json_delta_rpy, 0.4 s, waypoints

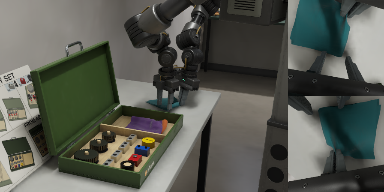R 368 -43 16, 12 11 -99, 97 -22 10, 4. L 393 60 28, 2 -2 -100, -97 24 -3, 50. Base. Camera -460 1514 632, 52 -79 -32, -83 -56 4

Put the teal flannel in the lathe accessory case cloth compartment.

{"right": {"position": {"x": 1.1, "y": -1.4, "z": -4.0}, "grip": 0.05}, "left": {"position": {"x": 0.0, "y": 0.0, "z": -14.0}}}
